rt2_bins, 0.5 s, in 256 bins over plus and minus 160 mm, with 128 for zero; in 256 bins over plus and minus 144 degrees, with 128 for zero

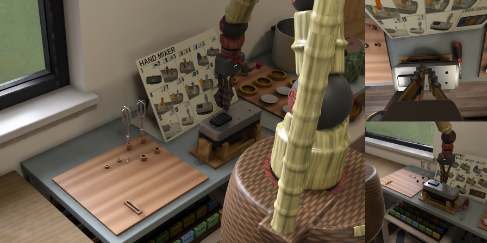R 498 -334 159, 0 0 -100, -8 -100 0, 7. Base. Camera -334 888 1038, 53 -64 -55, -75 -66 5

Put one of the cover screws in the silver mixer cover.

0 128 128 118 128 128 128 245 128 128 128
